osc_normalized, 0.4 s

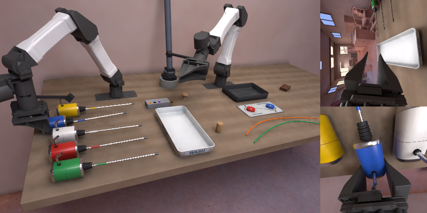R 280 -585 21, 1 0 -100, 100 7 1, 50. L 292 -85 177, 70 -62 -36, -27 25 -93, 30. Camera 1017 -463 520, -79 33 -51, 34 94 7

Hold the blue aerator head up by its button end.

[-0.007, 0.011, 0.035, 0.019, 0.011, -0.005, -0.20, 0.000, 0.000, -0.002, 0.000, 0.000, 0.000, 0.19]
